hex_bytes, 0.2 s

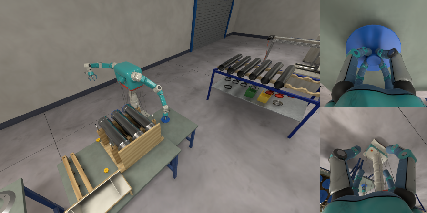R -1061 937 1837, 5 100 -1, 82 -4 58, 76, tips 0 -44 123, 44 0 123, 0 44 123, -44 0 123. L 18 1431 1434, 0 100 -2, 100 0 -3, 19, tips 0 14 123, 15 0 122, 0 -18 124, -18 0 123. Base. Camera 1464, -3 64 77, 100 4 0

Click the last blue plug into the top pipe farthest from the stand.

80080080080080080065E800800800800800800800800800800800800800800800800800800F7180082B82A83A8008498007D78387CF80083A800800800
